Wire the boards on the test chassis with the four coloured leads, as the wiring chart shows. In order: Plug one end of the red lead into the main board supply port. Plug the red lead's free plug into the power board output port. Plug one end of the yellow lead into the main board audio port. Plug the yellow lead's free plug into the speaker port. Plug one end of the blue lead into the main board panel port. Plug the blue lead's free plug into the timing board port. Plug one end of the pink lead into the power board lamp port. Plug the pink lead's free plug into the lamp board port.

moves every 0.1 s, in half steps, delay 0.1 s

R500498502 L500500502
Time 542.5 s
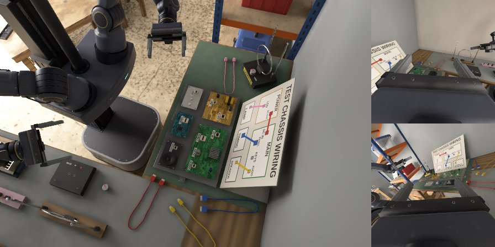C564 R394690328595507529524541412110e289661367 L475671399500507400400505501110e433614496

R500498502498500500500
R500498502494498501500
R500498502483496504500
R500496502471494508500e510474503
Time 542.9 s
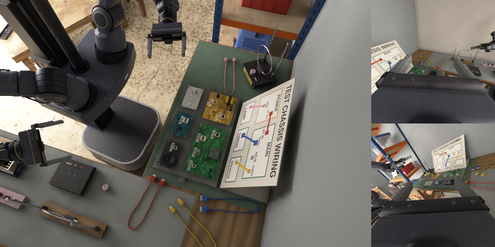C564 R394689328595508530524540411110e289661367 L475671399500507400400505501110e433614496

R499494504460490510500
R501494504450486513500e521454507
R501496504439480515500e527446508
R502494502433474518500e533440509
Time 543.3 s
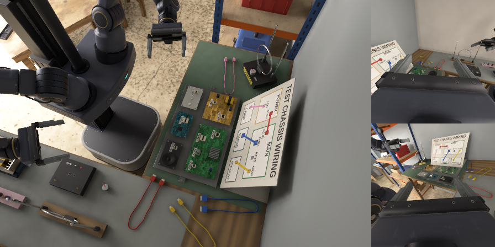C564 R394689328591527532531510405110e292654368 L475671399500507400400505501110e433614496

R504494503426468521500e539438508
R506496501420458524500e545432507
R508496499419448526500e554432502
R510496498421440529500e563432499
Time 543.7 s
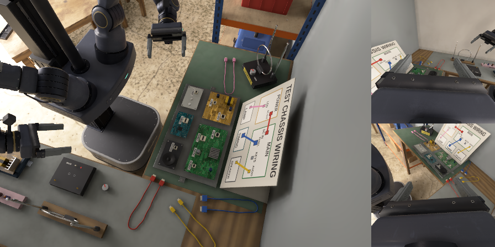C564 R394688328575559531557467425110e300640370 L475671399500507400400505501110e433614496

R513496496423430529500e571432498
R517498492425420531500e578434495
R524498491428410536500e587438489
R530500490438406537500e589446485
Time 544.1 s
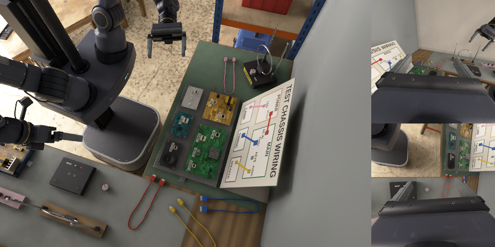C564 R398687327543588521590458490110e315626369 L475671399500507400400505501110e433614496

R538500489446400538500e596452480
R544504490456396538500e597460474
R550506493464394539500e597470470
R555510494472396538500e594480467
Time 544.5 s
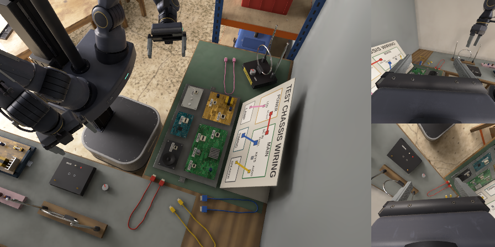C564 R406688324506600503574493567110e335615365 L475671399500507400400505501110e433614496

R561514497480396538500
R563518499487400534500
R566520504491404533500e583502460
R565524510498410530500e577510457
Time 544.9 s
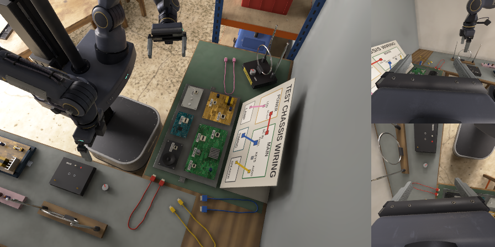C564 R420691324484597484506517598110e355613358 L475671399500507400400505501110e433614496

R559526509502418527500e569516458
R557524512503424523500e560518462
R555522514503430521500e556520464
R546520515506442517500e547522467
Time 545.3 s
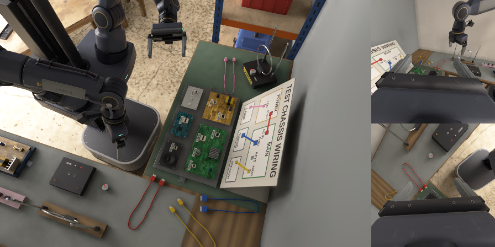C564 R433697326478594473447511584110e371616349 L475671399500507400400505501110e433614497

R540518514506452513500e537520471
R530516513505460509500e530518476
R525512512503468507500e523516481
R517508509503478505500e516512486
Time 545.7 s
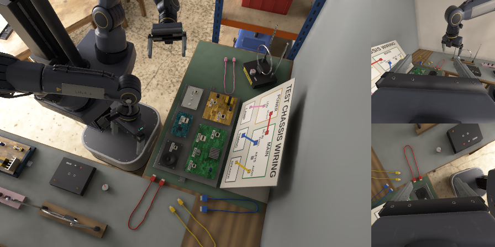C564 R441701328479593469421502561110e379620343 L475671399500507400400505501110e433614497

R509504505502488502500
hold
hold
R498498500500500500500
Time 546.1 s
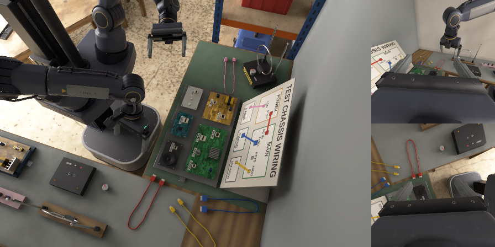C564 R443702329480593468416500554110e382621341 L475671399500507400400505501110e433614497

hold
hold
B507496504
B520490512
B535483521
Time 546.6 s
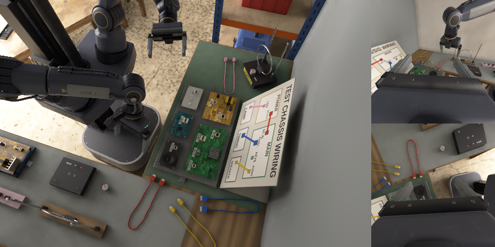C564 R445701329480593468415500553110e383621340 L476671399500507400400505500110e433614496

B544479526
B545478526
L498498500 B539481523
B526487515
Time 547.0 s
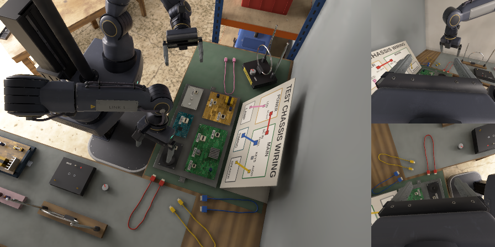C564 R467702318482593467412500547110e401621327 L493672390508507401400505493110e441614486

B512495507
hold
hold
hold
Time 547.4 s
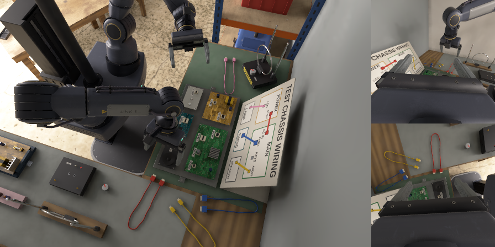C564 R472701317483593467411500545110e409621322 L496671390510507401401505491110e444614482

hold
hold
hold
hold
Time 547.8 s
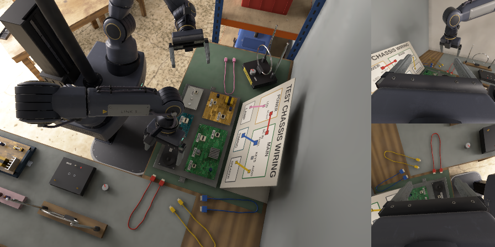C564 R472702317483593467411500545110e409621322 L497671389510507401401505491110e445614482

R481498479500500500460 L501516496506490501460
R462498456500500500460 L504536488512476504460
R442498431500500500460 L503552482517464507460
R431498419 L505564481521458509460
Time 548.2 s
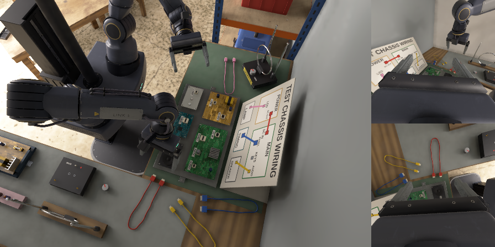C564 R467702310483593467411500545110e405620322 L498676387521513403402504479096e444614482

R431498419 L505568482523460509460
R438498426 L504564484521462511469e512494457
R448500440 L504554488517468509500e508492449
R464502458 L503536492511478506500e504494458
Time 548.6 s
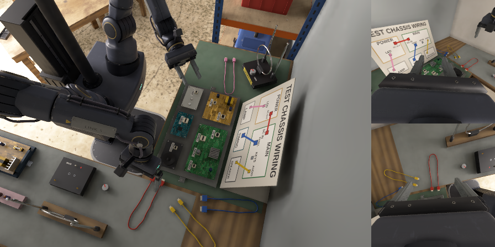C564 R454702294483593467411500545108e393617325 L499690383545529416412502453043e446613477

R478504474498500500460 L503522496507484505500
R484504484498500500460 L502520498505488507500e497494465
R482506483500502500460 L499526496505488507500e483490441
R481506481500500500465 L501520496505488505500e463486424
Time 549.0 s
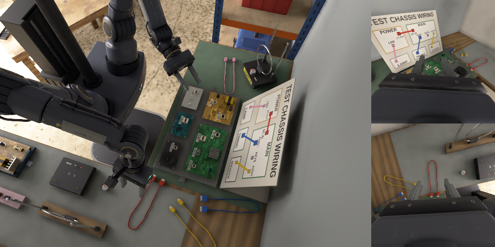C564 R449703288483593466411500545050e390616326 L499696382553536423417501444043e446612469

R481506479500500500500 L501514496506488503500e448486417
R483504481 L500512498504490503500e448492417
R483506481 L500514498504488503500e446498417
R477518476 L505522495507482505500e426508388
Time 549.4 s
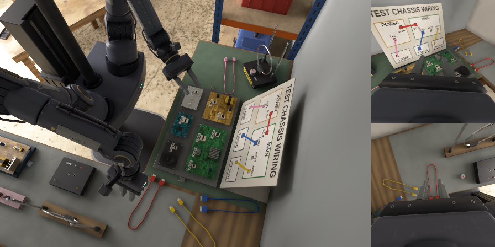C564 R446704284483593467411500546022e389616327 L500700381557540428421501438043e437610452

R469540465 L507538491511474510500e392532340
R464558456 L508548487512468512500e376562330
R467578461 L510558487514460516500e391580352
R474600474 L514570488511454520500e419584379
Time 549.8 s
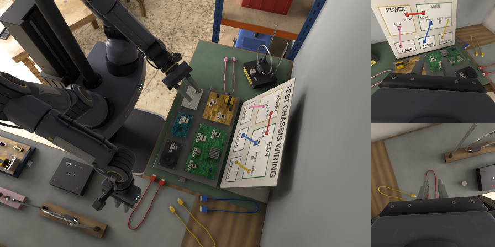C564 R440712276482593467411500546022e389617324 L501707379565549442433501426043e418616423

R486612488 L517574492511452522500e463572412
R494614497 L519578495511452524500e497554437
R500598502 L521574495508466517500e518550444
R499580504 L519568495505484509500e520556444
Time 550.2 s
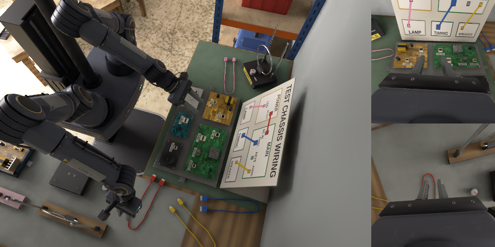C564 R436738272482593467411499546022e397624314 L506725376571565473465500406043e408631402

R500556502 L514554498501496504500e513552453
R498538502 L510538499e505542464
R498518502 L504518501e503524482
L500506502
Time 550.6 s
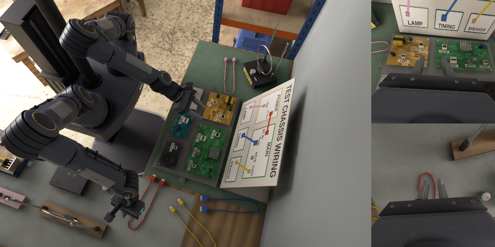C564 R436750272482593467411499546022e403631307 L509736375570567477468500405043e411642393

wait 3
R500498502
hold
R499496504 L497496504
hold
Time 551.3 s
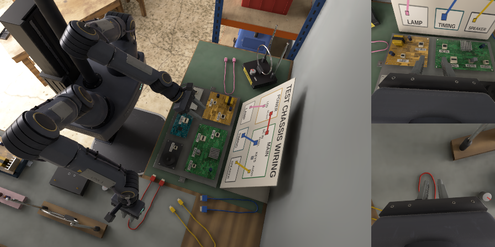C564 R436750272483593467411500546022e403632307 L509736375570567476468500405043e411643392

hold
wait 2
R498504502500496500500
R498508502500492500500
R498510502500490500500
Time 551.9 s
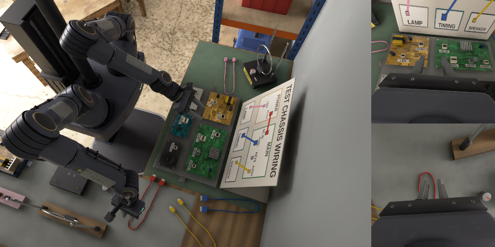C564 R436750272483593466411500545022e403632307 L509736375570567476468500405043e411643392

R498508502498490500500
R498508502500490500500
R498508502500490500500
R498508502500490500500
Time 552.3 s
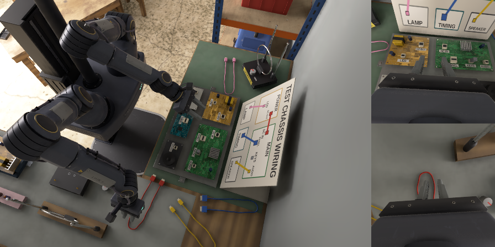C564 R436752272485593465408500539022e404632306 L509736375570567476468500405043e411643392

R498510502500490500500
R498508500500492500500
R498508500500492500500
R498508502
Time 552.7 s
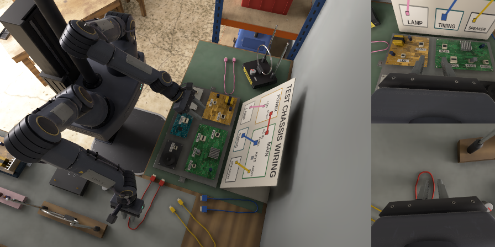C564 R436755272488593465405499532022e404633305 L509736375570567476468500405043e411643392

R498508502
R498508502
R500510502
R500510502
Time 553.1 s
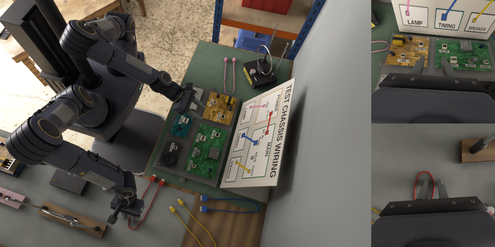C564 R436757272489593464404499529022e405635304 L509736375570567476468500405043e411643392

R500498502
hold
hold
R497498504
